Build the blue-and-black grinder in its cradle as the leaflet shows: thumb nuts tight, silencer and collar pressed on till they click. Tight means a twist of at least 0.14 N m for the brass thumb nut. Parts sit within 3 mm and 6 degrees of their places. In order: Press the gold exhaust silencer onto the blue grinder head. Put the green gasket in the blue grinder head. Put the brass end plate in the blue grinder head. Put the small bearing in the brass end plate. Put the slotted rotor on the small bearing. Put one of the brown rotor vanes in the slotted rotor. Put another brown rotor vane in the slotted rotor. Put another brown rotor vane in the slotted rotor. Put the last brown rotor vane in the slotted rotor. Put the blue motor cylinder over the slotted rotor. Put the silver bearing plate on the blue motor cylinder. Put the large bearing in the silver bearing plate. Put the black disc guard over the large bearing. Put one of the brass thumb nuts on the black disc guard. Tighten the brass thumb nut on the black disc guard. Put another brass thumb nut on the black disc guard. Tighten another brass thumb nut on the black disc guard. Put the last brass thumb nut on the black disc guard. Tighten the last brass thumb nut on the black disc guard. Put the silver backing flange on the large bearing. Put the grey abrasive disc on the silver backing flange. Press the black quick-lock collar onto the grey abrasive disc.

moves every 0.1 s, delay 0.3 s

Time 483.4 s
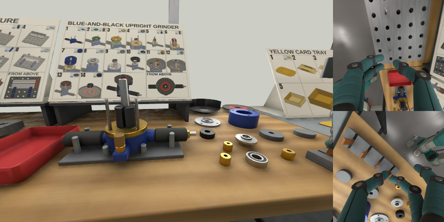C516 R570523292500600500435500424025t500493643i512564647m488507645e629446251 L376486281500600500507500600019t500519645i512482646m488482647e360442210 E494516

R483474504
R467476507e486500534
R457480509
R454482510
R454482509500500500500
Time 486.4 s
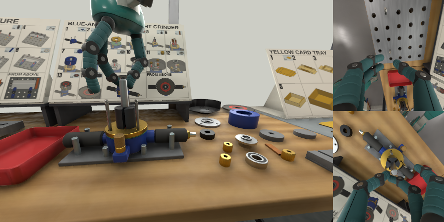C516 R477499309500600500435500424022t500495643i512564647m488505644e551444304 L376486281500600500507500600019t500519645i512482646m488482647e360442210 E494516

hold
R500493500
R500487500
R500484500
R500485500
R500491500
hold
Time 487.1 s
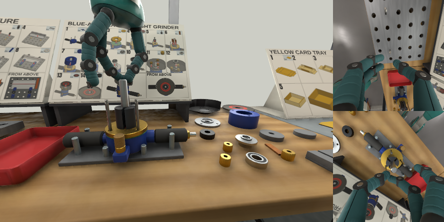C516 R477497309500600500435500424022t500495643i512564647m488505644e551443304 L376486281500600500507500600019t500519645i512482646m488482647e360442210 E494516

hold
Rt500495502m500504502
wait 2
Rt500496501m500503501
Rt500496501m500503501
hold
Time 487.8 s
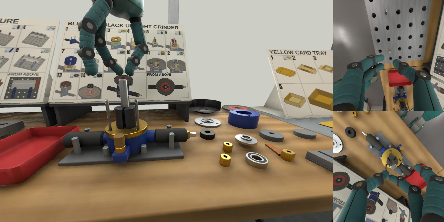C516 R477493309500600500435500424026t500492644i512564647m488507645e551441304 L376486281500600500507500600019t500519645i512482646m488482647e360442210 E494516

R500499500t500497500m500503500
Rt500497500
Rt500497500m500503500
Rm500503501
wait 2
R508490499m500501500e508490497
R519482498
R534489495
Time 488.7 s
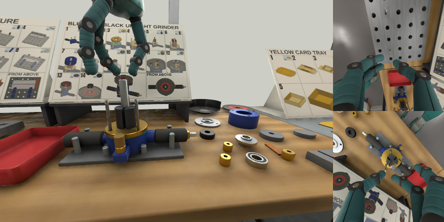C516 R477493309500600500435500424037t500484645i512564647m488514647e551441304 L376486281500600500507500600019t500519645i512482646m488482647e360442210 E494516

R546503493
R552509493
R552509493e552505490
R551509492e550504486
R551509492e551505482
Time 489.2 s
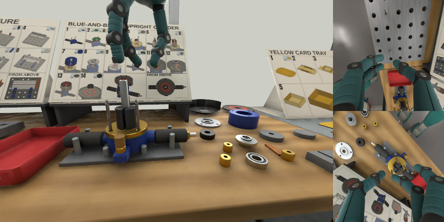C516 R491489307500600501435500424038t500484645i512564647m488515647e565439302 L376487281500600500507500600019t500519645i512482646m488482647e360442210 E494516

R551508493e548504478
R552509492e547506474
R551509492e547505469
R551510492e545504464
R551509493
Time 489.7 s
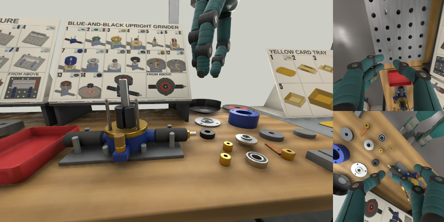C516 R519494303500600501435500424038t500484645i512564647m488515647e593441293 L376486281500600500507500600019t500519645i512482646m488482647e360442210 E494516

R551509493
R551508493499500500500
R551509493
R550510493
R548512493
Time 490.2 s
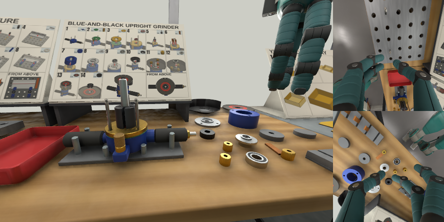C516 R548499298500600501435500424038t500484645i512564647m488515647e618443272 L376486281500600500507500600019t500519645i512482646m488482647e360442210 E494516

R540519493
R530525495
R518527498
R508524499
R502516500
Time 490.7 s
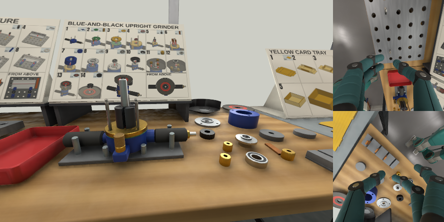C516 R572505294499600500435500424038t500484645i512564647m488515647e630443245 L376486281500600500507500600019t500519645i512482646m488482647e360442210 E494516

R501507500
R500502500
hold
hold
R500507498
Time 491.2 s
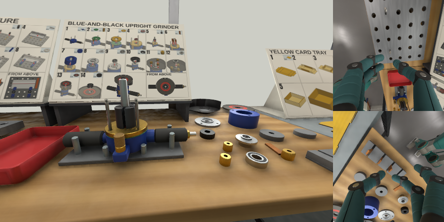C516 R579516293500600500435500424038t500484645i512564647m488515647e630443242 L376486281500600500507500600019t500519645i512482646m488482647e360442210 E494516

R500515497
R500516497
R500512499
R499507500
hold
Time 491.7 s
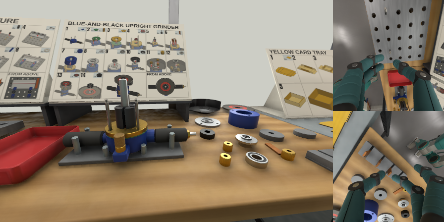C516 R579520293500600500435500424038t500484645i512564647m488515647e630443242 L376486281500600500507500600019t500519645i512482646m488482647e360442210 E494516

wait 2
Rt500505499m500495499
hold
Rt500505499
Rt500505498m500495498
Rt500505498m500495498
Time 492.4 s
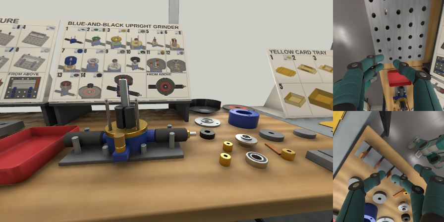C516 R579523292500600500435500424035t500486645i512564647m488513646e630444243 L376486281500600500507500600019t500519645i512482646m488482647e360442210 E494516

Rt500505499
Rt500504499m500495498
hold
Rt500504499
hold
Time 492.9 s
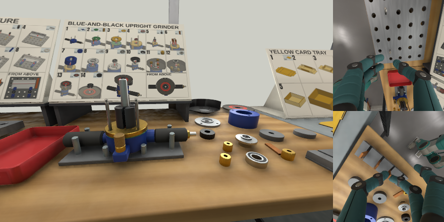C516 R579523292500600500435500424026t500492643i512564647m488508645e630444243 L376486281500600500507500600019t500519645i512482646m488482647e360442210 E494516

hold
R500494500
R500488500
R501486500
R500488500
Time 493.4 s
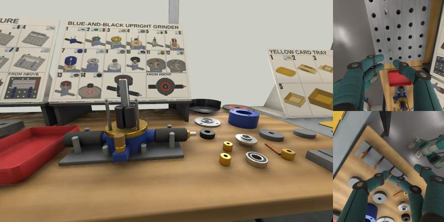C516 R579523292500600500435500424025t500494644i512564647m488507645e630444243 L376486281500600500507500600019t500519645i512482646m488482647e360442210 E494516

R500493500
hold
hold
R487495503
R473490505
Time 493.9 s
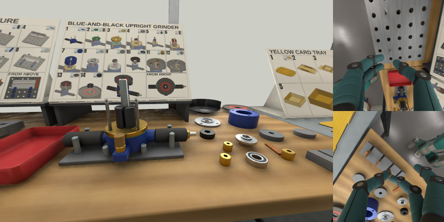C516 R579517292500600500435500424025t500494644i512564647m488507645e631443241 L376486281500600500507500600019t500519645i512482646m488482647e360442210 E494516

R462486507
R456484508e485504545
R453483509
R453482509
R453483508
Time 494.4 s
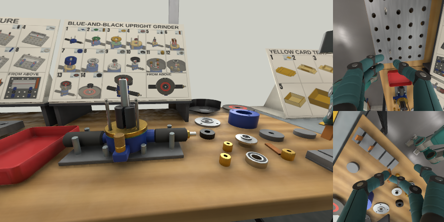C516 R566513295500600500435500424025t500494644i512564647m488507645e629445251 L376486281500600500507500600019t500519645i512482646m488482647e360442210 E494516

R453483508
R452483508
R452483509
R453483509e456491532
R453483508
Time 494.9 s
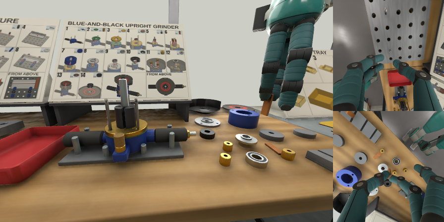C516 R540503300500600500435500424025t500494644i512564647m488507645e614445277 L376486281500600500507500600019t500519645i512482646m488482647e360442210 E494516

R453483508
R453483508
R452482509501500500500
R452482509e451488512
R452483509e454489508
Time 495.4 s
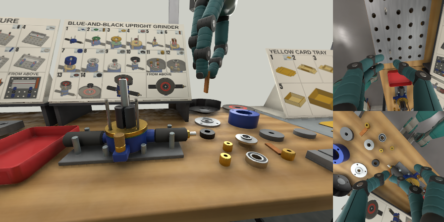C516 R517494304500600499435500424025t500494644i512564647m488507645e590441295 L376486281500600500507500600019t500519645i512482646m488482647e360442210 E494516

R453484508e452490505
R453485508
R457490508
R471506505
R487522501
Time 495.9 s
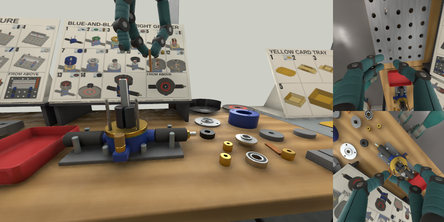C516 R488484310500600500435500424025t500494644i512564647m488507645e563436302 L376486281500600500507500600019t500519645i512482646m488482647e360442210 E494516

R498530498
R501530496e504512504
R501526495e504509503
R500520496
R500512498
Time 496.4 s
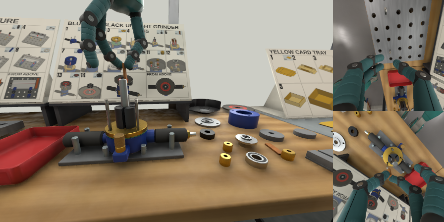C516 R477492311500600500435500424025t500494644i512564647m488507645e550440303 L376486281500600500507500600019t500519645i512482646m488482647e360442210 E494516

R500506499
hold
hold
hold
R502502499496500501500
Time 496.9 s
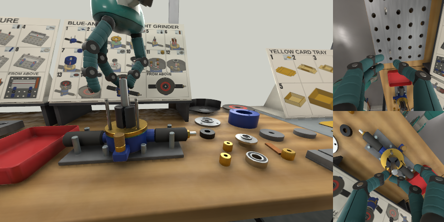C516 R477499310500600500435500424025t500494644i512564647m488507645e551443304 L376486281500600500507500600019t500519645i512482646m488482647e360442210 E494516

R502505499492500501500
R502506500
R500504500498500500500
R500502499
hold
hold
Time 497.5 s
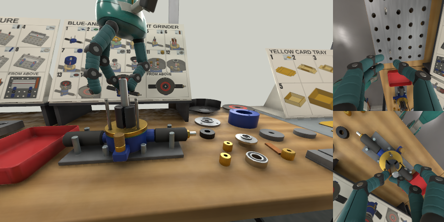C516 R478501309499600493435494424025t500494644i512564647m488507645e552446305 L376486281500600500507500600019t500519645i512482646m488482647e360442210 E494516

hold
hold
R500505500
R500510500
R500513499
